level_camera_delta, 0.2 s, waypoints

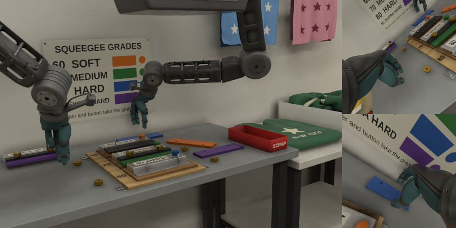R -131 319 1362, 0 100 0, -49 0 87, 61, tips 15 9 125, 23 85 125, 6 85 125, -10 40 66. L -285 291 882, 0 100 0, 36 0 -93, 13, tips 15 -33 124, 24 -62 126, 6 -61 126, -10 -40 66. Base. Camera 1236, -1 21 98, 100 3 0

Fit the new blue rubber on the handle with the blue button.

R497511504500500500500t500500500i500500500m500500500r500500500 L500500500500500500501t500500499i500500500m500500500r500500499 B500500500
